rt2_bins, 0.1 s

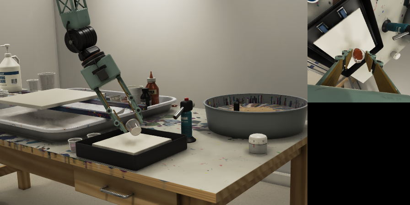R 723 -373 898, 21 -44 -87, 68 -58 46, 51. Base. Camera -361 -1372 1236, 76 62 -18, 63 -78 -4

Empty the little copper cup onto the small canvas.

0 129 129 126 115 135 144 184 128 128 128
